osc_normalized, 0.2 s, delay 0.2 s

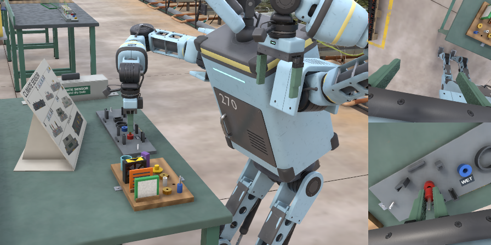R 348 -314 57, -1 0 -100, -41 -91 0, 14. L 282 367 402, 0 0 -100, 0 -100 0, 110. Base. Camera 1077 1249 754, -49 -79 -36, -86 51 4

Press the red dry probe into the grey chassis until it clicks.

[-0.001, 0.000, -0.034, 0.000, 0.000, 0.000, 1.00, 0.000, 0.000, 0.000, 0.000, 0.000, 0.000, -1.00, 0.000, 0.000, 0.000]
